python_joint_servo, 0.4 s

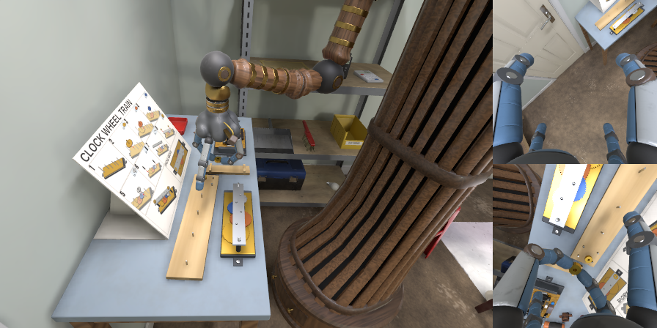R joints 10 5 -22 101 2 -106 53, 561 -151 100, 0 0 -100, 76 -65 0, 18, tips 0 -19 162, 122 0 175, 0 19 162, -122 0 174. L joints 101 50 -46 132 83 -115 86, 427 566 582, 49 -16 -86, -27 -96 2, 195, tips 0 110 179, 110 0 179, 0 -110 179, -110 0 179. Torso joints 575. Camera 720 447 575, -31 -73 -61, -94 35 6
right.servo_j([0.181, 0.089, -0.388, 1.766, 0.037, -1.846, 0.918])
right.gripper.move(0.018)
right.move_thumb(0.000, -0.019, 0.162)
right.move_index(0.122, 0.000, 0.175)
right.move_middle(0.000, 0.019, 0.162)
right.move_ring(-0.122, 0.000, 0.174)
left.servo_j([1.757, 0.880, -0.800, 2.306, 1.457, -2.004, 1.509])
left.gripper.move(0.195)
left.move_thumb(0.000, 0.110, 0.179)
left.move_index(0.110, 0.000, 0.179)
left.move_middle(0.000, -0.110, 0.179)
left.move_ring(-0.110, 0.000, 0.179)
torso.move(0.575)

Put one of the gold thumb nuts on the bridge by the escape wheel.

right.servo_j([0.164, 0.078, -0.423, 1.784, 0.033, -1.855, 0.660])
right.gripper.move(0.004)
right.move_thumb(0.000, -0.015, 0.159)
right.move_index(0.115, 0.000, 0.178)
right.move_middle(0.000, 0.013, 0.158)
right.move_ring(-0.116, 0.000, 0.176)
